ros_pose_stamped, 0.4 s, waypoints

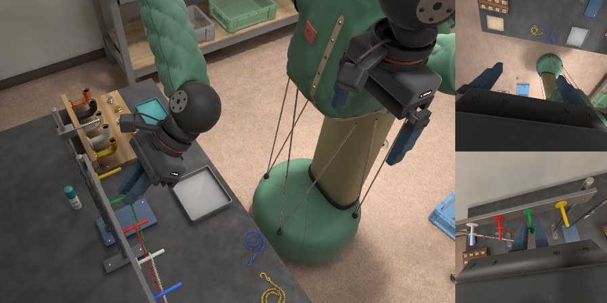R 811 308 1217, 71 4 -70, 6 -100 0, 15. L 485 498 1422, 0 0 -100, 0 -100 0, 110. Camera 833 745 1827, -29 -56 -77, -89 46 1
right_pose: {position: {x: 0.8110, y: 0.3081, z: 1.2166}, orientation: {x: -0.922, y: -0.027, z: -0.386, w: 0.012}}
right_gripper: {position: 0.0148}
left_pose: {position: {x: 0.4853, y: 0.4977, z: 1.4216}, orientation: {x: 1.000, y: 0.001, z: -0.001, w: 0.001}}
left_gripper: {position: 0.1100}

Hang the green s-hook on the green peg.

right_pose: {position: {x: 0.8227, y: 0.3089, z: 1.2145}, orientation: {x: -0.922, y: -0.027, z: -0.386, w: 0.011}}
right_gripper: {position: 0.0338}
left_pose: {position: {x: 0.4853, y: 0.4979, z: 1.4215}, orientation: {x: 1.000, y: 0.001, z: 0.000, w: 0.000}}
